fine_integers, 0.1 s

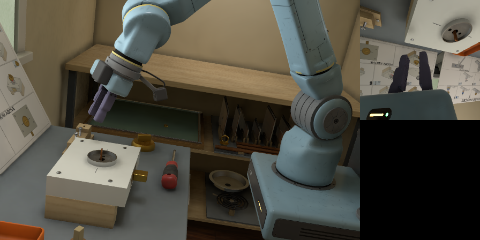R 558 255 143, 33 15 -93, -56 83 -6, 20. Camera 413 990 411, -1 -95 -33, -99 -4 16
55756,25524,14264,-8260,26499,700,1992

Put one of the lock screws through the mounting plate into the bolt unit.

56998,22694,13905,-11306,25781,1206,1992
